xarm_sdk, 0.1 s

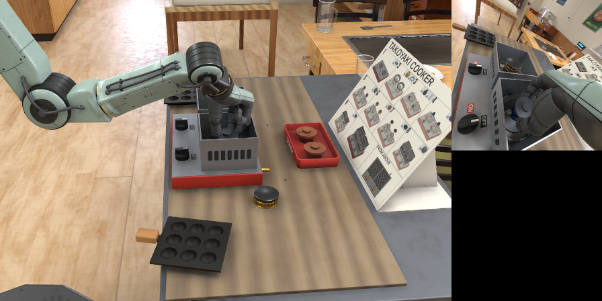R 604 -194 116, -2 3 -100, 89 45 0, 49, tips 19 22 149, 31 90 150, 8 91 150, -13 52 68. Camera 95 -1100 719, 41 74 -53, 87 -49 0
arm.set_servo_cartesian([603.6, -194.0, 116.2, -179.9, -2.1, 117.0])
arm.set_gripper_position(364)
arm.move_thumb(19.0, 21.9, 148.5)
arm.move_index(30.8, 90.2, 150.0)
arm.move_middle(7.9, 90.7, 149.8)
arm.move_ring(-13.3, 51.8, 67.9)

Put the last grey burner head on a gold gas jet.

arm.set_servo_cartesian([603.7, -194.1, 105.4, -180.0, -1.9, 117.0])
arm.set_gripper_position(258)
arm.move_thumb(22.1, 53.0, 140.9)
arm.move_index(28.8, 72.9, 146.1)
arm.move_middle(7.7, 74.1, 144.9)
arm.move_ring(-13.2, 51.2, 68.1)
